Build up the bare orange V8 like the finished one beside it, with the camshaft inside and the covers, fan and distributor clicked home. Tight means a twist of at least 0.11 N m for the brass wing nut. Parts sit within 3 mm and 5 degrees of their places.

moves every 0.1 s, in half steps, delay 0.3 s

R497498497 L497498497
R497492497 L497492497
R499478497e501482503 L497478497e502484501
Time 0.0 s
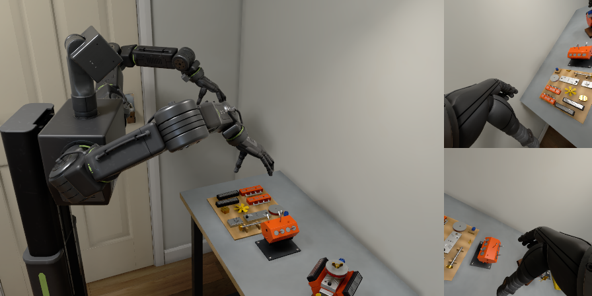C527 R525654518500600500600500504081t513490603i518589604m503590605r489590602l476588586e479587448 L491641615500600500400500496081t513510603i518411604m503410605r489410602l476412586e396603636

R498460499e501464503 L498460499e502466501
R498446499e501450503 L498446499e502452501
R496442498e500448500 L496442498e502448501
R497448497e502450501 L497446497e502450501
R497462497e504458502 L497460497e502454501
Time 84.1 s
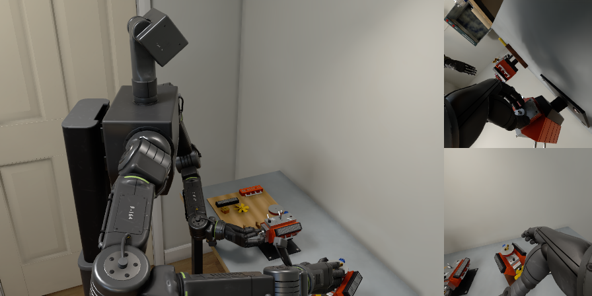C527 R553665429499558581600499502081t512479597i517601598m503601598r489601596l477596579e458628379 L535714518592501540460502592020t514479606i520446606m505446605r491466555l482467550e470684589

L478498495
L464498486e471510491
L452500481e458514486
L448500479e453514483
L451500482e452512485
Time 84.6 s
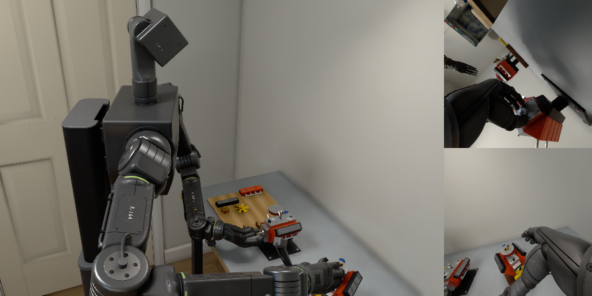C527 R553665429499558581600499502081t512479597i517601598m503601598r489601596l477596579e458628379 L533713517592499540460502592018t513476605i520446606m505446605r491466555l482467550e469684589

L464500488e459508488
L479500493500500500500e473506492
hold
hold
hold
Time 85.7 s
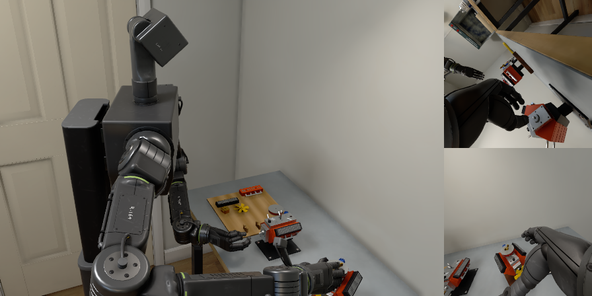C527 R553665429499558581600499502081t512479597i517601598m503601598r489601596l477596579e458628379 L522713512592499540460501592022t513478605i520442606m505445606r492466556l482467550e458687585

Lt500519488i497482489m498477488r500439500l492432498
Lt501507494l494456483
Lt501502497r502490494l500484486
L498498504t501499501i500502502m500502502r500501502l503502502
L498498514497500507500t500496503i500505504m500505504r500504504l503503503
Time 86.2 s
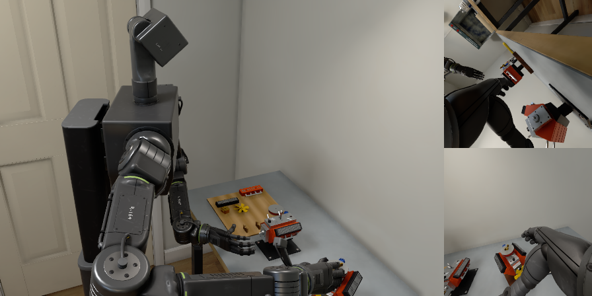C527 R553665429499558581600499502081t512479597i517601598m503601598r489601596l477596579e458628379 L523713512592499540460501592081t512530591i518393592m503391592r489395591l474404579e459687585

L497498527493500516500t500496504m500505504
L495496550486500531500t500496503i500505504m500505504r500505504l501502502
L494494572480500544500i500504503m500505503
L495492585476500553500t500498501r500503502
L494492592474500558500t500497502
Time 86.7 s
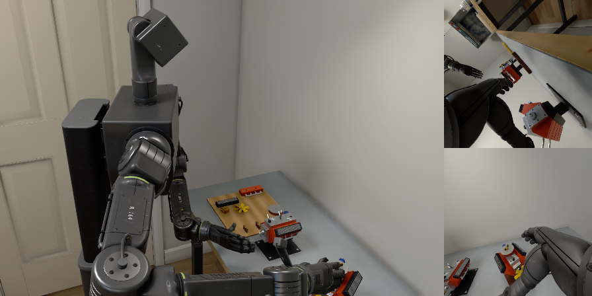C527 R553665429499558581600499502081t512479597i517601598m503601598r489601596l477596579e458628379 L522713514592504540460501592081t513528593i517395594m503394595r490394592l475400576e458686588

L496492592473500560500t500499500i500501501m500500501e511424603
L496492592471498559500t500497502i500504502m500501501e521412601
L499492591469490559500t500499501i501500500m500499500
L502492589468482556500t500498502i500501501m500501500
L505492583468474552500t500495502i500502501m500502500
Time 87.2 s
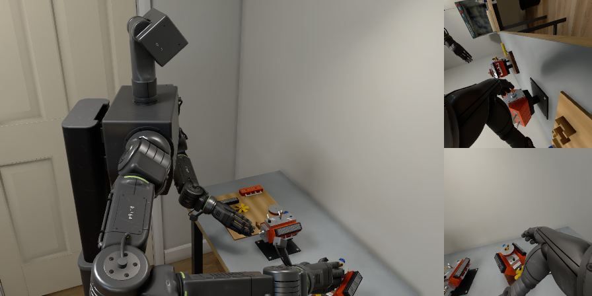C527 R553665429499558581600499502081t512479597i517601598m503601598r489601596l477596579e458628379 L521713534580549534460501592081t513524595i517399597m503398598r490398595l476402577e456675608

L506494579470466548500t500501499i500499500m500501500
L509496574470460543500t500501499m500499500
L511498573469456541500
L514498572468454536500m500499500
L515498575467454534500
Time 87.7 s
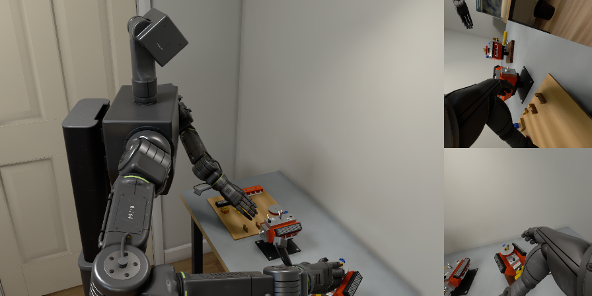C527 R553665429499558581600499502081t512479597i517601598m503601598r489601596l477596579e458628379 L521713552547583529444503583081t513521597i518400598m503400598r490398595l476402577e460656624

L515498575465452530500
L517498575464450526500
L518498578467446520500
L520500583473444516500
L521500586480440511500
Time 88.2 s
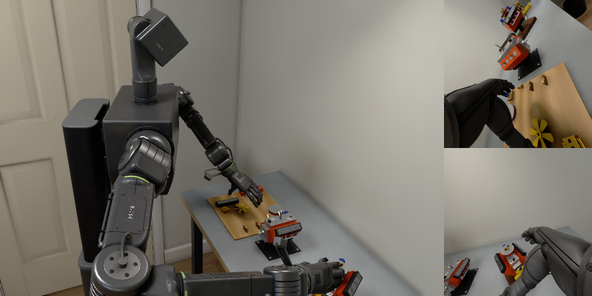C527 R553665429499558581600499502081t512479597i517601598m503601598r489601596l477596579e458628379 L524713568514598516418503557081t513522596i518399597m503398598r490398595l476402577e460643631

L522500589489436506500
L523500591495434502500
L523500591498434499500
L524500589501434498500
L523504585503436499500
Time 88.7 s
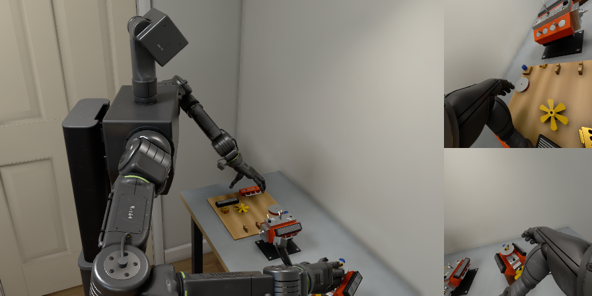C527 R553665429499558581600499502081t512479597i517601598m503601598r489601596l477596579e458628379 L528714586501600501401501515081t513522596i518399597m503398598r490398595l476402577e458633635

L520510573502446501500
L514520557502458501500
L509528535500476500500
L502534516501488498500
L498526504
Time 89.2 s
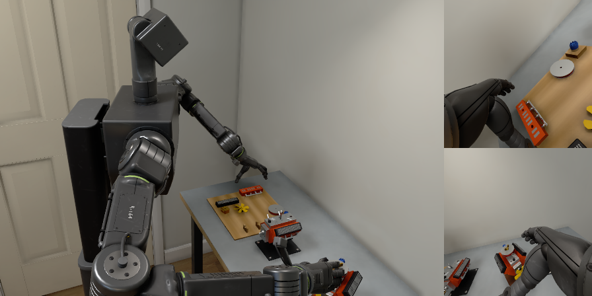C527 R553665429499558581600499502081t512479597i517601598m503601598r489601596l477596579e458628379 L534715604500600501405500469081t513522596i518399597m503398598r490398595l476402577e457632635

hold
hold
hold
hold
hold
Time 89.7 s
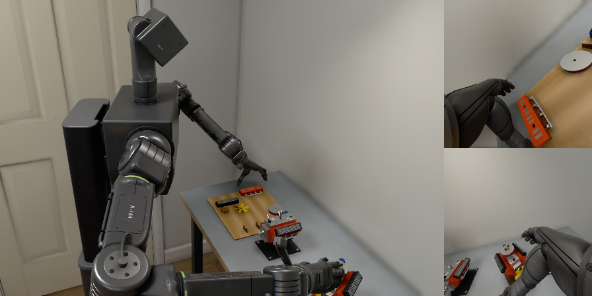C527 R553665429499558581600499502081t512479597i517601598m503601598r489601596l477596579e458628379 L534720607501600501408501461081t513522596i518399597m503398598r490398595l476402577e458637633

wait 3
L498516499e506510496
L499532497499500502500
L499544497
L498542499t500499501i500502500m500502501r500502501l500501501
L496530500t500497502i500504502m500501501
L497516501t500499501i500504502m500502501r500502501l500502502
L497508501t500497502i500499500m501500500r500503502l500503503
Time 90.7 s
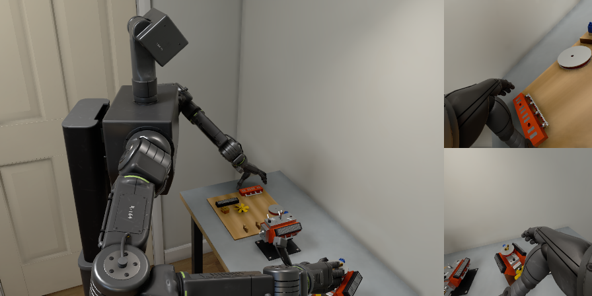C527 R553665429499558581600499502081t512479597i517601598m503601598r489601596l477596579e458628379 L534725607500600501408500461081t513522596i518399597m503398598r490398595l476402577e458641632

Lt500496502i500501501m500502501r500505504l500505504
Lt500501500i500502501r500501501l500502501
Lt500498501i500506503m500505503r500505503l500504503
Lt500498501i500505503m500504503
L498500499502502501500m500504503r500505503l500503503
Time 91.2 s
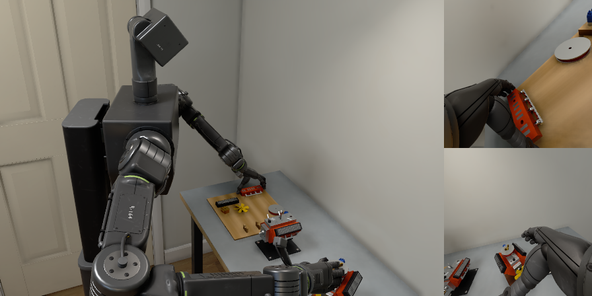C527 R553665429499558581600499502081t512479597i517601598m503601598r489601596l477596579e458628379 L534729607500600501408500461081t513519599i518401599m504400599r490402597l476405581e458644631

Lt500497502i500503502m500504503
Lt500497502i500501501m500504503r500502501l500502501
Lt500499500i500502501m500501500r500504501l500504503
Lt501493502i500506502m500501499
Lt501488503i500509503m500502499
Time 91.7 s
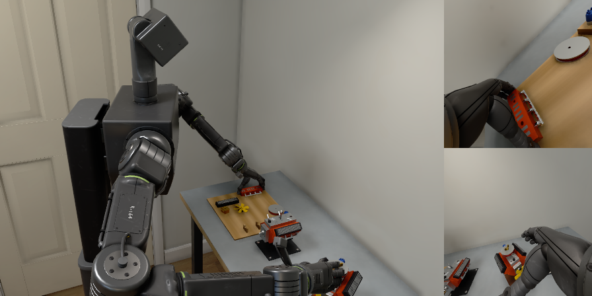C527 R553665429499558581600499502081t512479597i517601598m503601598r489601596l477596579e458628379 L534729607499600502407500462081t512516600i518406602m504406603r490408601l476409584e459644631

Lt500487503i500509502
Lt500487503i500511503m500504501r500502500l500501501
Lt499489502i500512504m500506501
Lt499491502i499513505m500507502r500502500
L499496502
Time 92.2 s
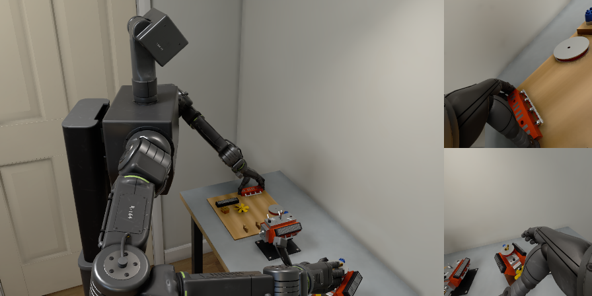C527 R553665429499558581600499502081t512479597i517601598m503601598r489601596l477596579e458628379 L534729607499600502407500462081t513512602i518407602m504407603r490411602l476413587e459644631

L499482502
L498466499
L498454499
L498452499m500504501
L498466499
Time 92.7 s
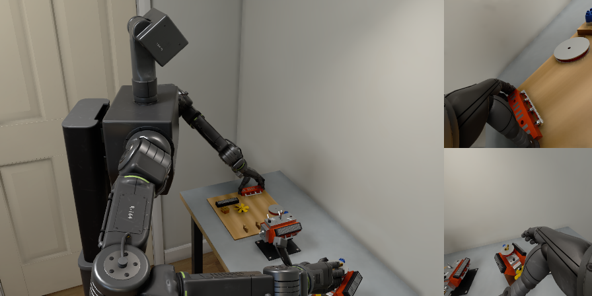C527 R553665429499558581600499502081t512479597i517601598m503601598r489601596l477596579e458628379 L534729607499600502407500462081t513512602i518406602m504408604r490413602l476415588e458643631

hold
hold
hold
hold
Le510490502
